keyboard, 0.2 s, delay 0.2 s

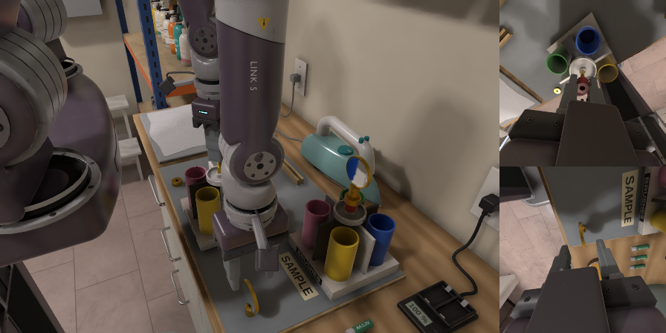R -3 435 334, -1 100 0, 92 1 39, 46. L -65 365 571, -1 100 0, -35 0 -94, 20. Base. Camera 1439, -1 58 82, 100 1 0

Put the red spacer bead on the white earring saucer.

L> d1 f17 x20
